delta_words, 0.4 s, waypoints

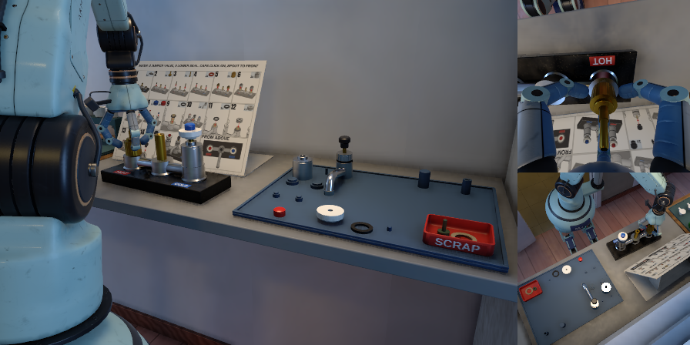R -303 227 871, 0 100 0, -45 0 89, 47, tips 0 -31 132, 27 16 132, -27 16 132. Base. Camera 308, -1 32 95, 100 2 0

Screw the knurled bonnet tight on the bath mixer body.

R right 0 ccw 48t500499500i500500500m500500500 B500500500
